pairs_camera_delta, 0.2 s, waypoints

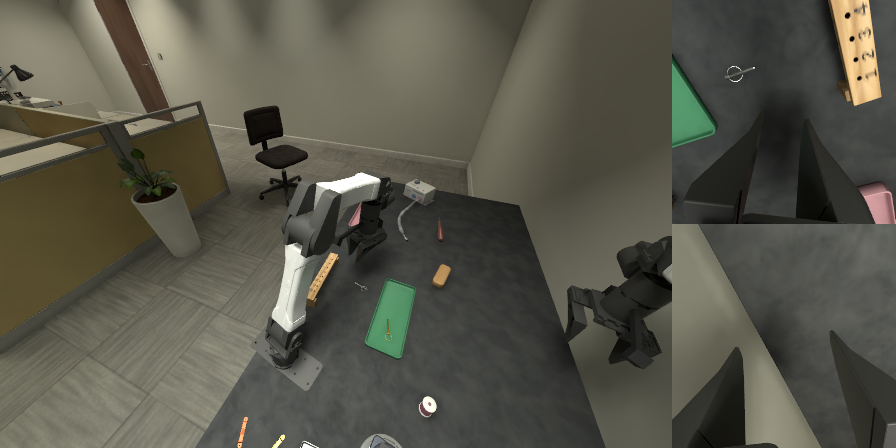R 551 271 507, -4 77 63, -85 -36 39, 75. L 57 102 751, -4 80 60, -57 -51 65, 34. Camera 657, 0 -78 -63

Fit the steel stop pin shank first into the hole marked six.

L: position x=+0 y=+9 z=-2 rotation rx=-0.4 ry=+5.6 rz=+5.4 grip=-8
